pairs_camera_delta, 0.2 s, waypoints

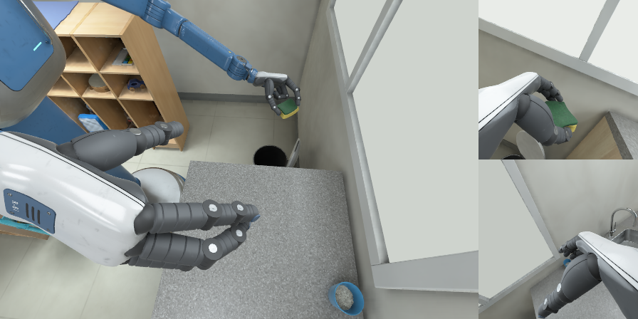R -46 14 284, 62 -15 77, 62 70 -35, 136, tips 21 -16 175, 30 148 177, 6 149 178, -18 150 173, -40 147 146. L 215 -236 952, 44 89 10, -89 45 -11, 71, tips 21 -18 177, 34 -109 178, 9 -112 179, -14 -58 89, -31 -56 80. Camera 1690, -4 -50 -87

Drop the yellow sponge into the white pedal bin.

R: position x=+0 y=+0 z=+0 rotation rx=-0.2 ry=+0.4 rz=+0.0 thumb thumb_x=+0 thumb_y=+0 thumb_z=+0 index index_x=+0 index_y=+0 index_z=+0 middle middle_x=+0 middle_y=+0 middle_z=+0 ring ring_x=+0 ring_y=+0 ring_z=+0 | L: position x=-8 y=-22 z=+109 rotation rx=-0.3 ry=+0.1 rz=+0.0 grip=-19 thumb thumb_x=+1 thumb_y=-11 thumb_z=-1 index index_x=-1 index_y=+4 index_z=+0 middle middle_x=+0 middle_y=+5 middle_z=-1 ring ring_x=+0 ring_y=-1 ring_z=-2 little little_x=+1 little_y=-1 little_z=-2
